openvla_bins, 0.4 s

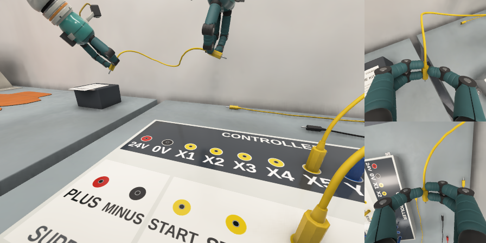R 67 -159 362, -13 89 44, 41 -36 84, 5, tips 0 -13 130, 12 8 130, -12 12 131. L -203 -172 469, 51 50 70, 66 28 -69, 6, tips 0 12 129, 12 -10 131, -12 -12 131. Base. Head 0 23. Camera 982, 0 -92 -39

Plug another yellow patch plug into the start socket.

80 94 104 165 122 201 0 128 128 128 128 128 128 128 128 128 128 128 128 128 127 127 0 128 128 128 128 128 128 128 128 128 128 128 128 128 128
